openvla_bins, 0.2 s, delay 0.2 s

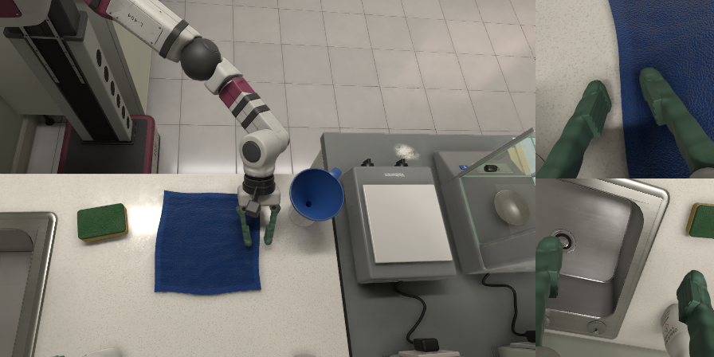R -511 28 507, -13 38 92, 99 0 14, 100. L -22 132 788, -3 92 39, -99 3 -15, 28. Camera 796, 13 -38 -92

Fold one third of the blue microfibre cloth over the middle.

128 128 128 128 128 128 255 128 128 128 128 128 128 71
